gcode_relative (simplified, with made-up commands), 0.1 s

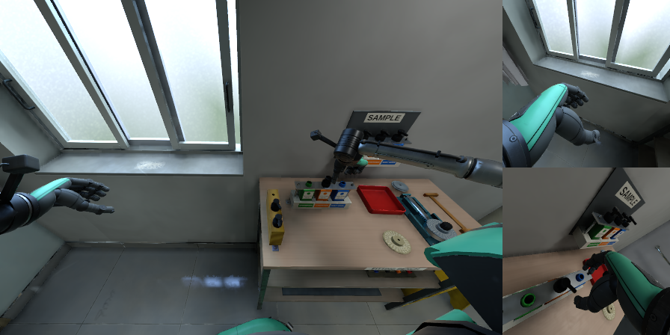R 436 -465 184, 3 -6 -100, 40 -91 7, 56, tips 15 12 124, 24 82 125, 6 82 125, -10 40 66, -22 39 60. L 467 254 254, 25 -51 -82, -91 -42 -1, 64, tips 15 -7 124, 21 -86 125, 4 -86 126, -12 -87 121, -28 -89 109. Base. Camera 102 -24 600, 72 -22 -65, -28 -96 1

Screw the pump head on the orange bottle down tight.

T1 G91 G1 X-2.0 Y2.3 Z1.0 A1.0 B0.8 C0.0 S56.0
T2 G91 G1 X0.0 Y0.0 Z0.0 A0.0 B0.0 C0.0 S64.1
